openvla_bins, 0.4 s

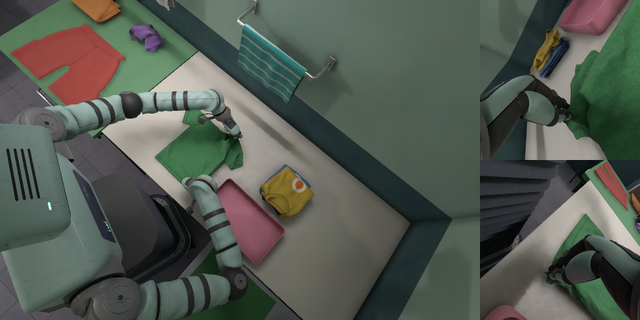R -185 120 1010, 6 44 90, -73 -59 33, 0, tips 12 34 105, 18 40 105, 3 40 106. L -20 -99 1081, 12 29 95, -73 -62 28, 0, tips 13 -32 105, 18 -43 106, 3 -40 104. Base. Camera 1037, 10 -31 -95

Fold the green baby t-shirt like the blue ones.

132 134 127 128 128 128 0 128 128 128 128 128 128 128 128 128 145 124 131 133 139 111 0 128 128 128 128 128 128 128 128 128 128 128 128
